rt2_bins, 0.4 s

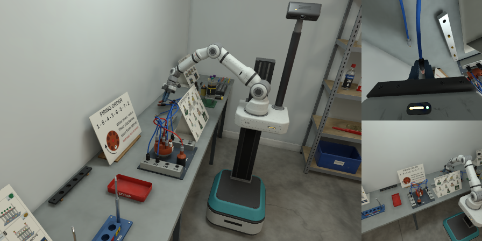R 28 -683 951, 44 -21 -88, 50 87 4, 13. Base. Camera 1761 -61 1716, -86 -24 -45, -30 95 6

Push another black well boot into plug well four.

0 141 130 225 83 155 159 255 128 128 128
